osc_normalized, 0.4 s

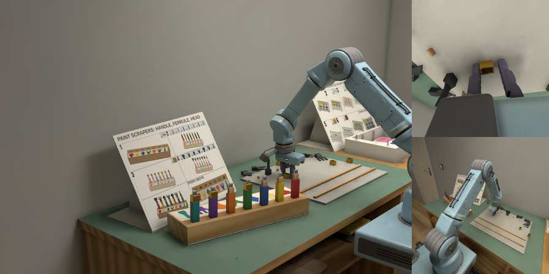R 596 -22 874, 0 -8 -100, -100 4 0, 29. Base. Camera -519 1579 1526, 66 -70 -26, -73 -69 0

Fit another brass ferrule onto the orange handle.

[0.000, 0.000, 0.000, 0.000, 0.000, 0.000, 1.00, 0.000, 0.000, 0.000]
